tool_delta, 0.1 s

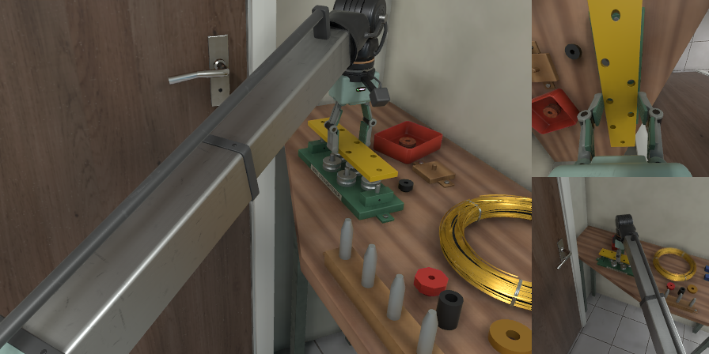R 152 435 891, 0 100 0, -94 0 -35, 53. Base. Camera 519, 0 50 87, 100 0 0

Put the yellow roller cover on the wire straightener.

R500500512500500500490
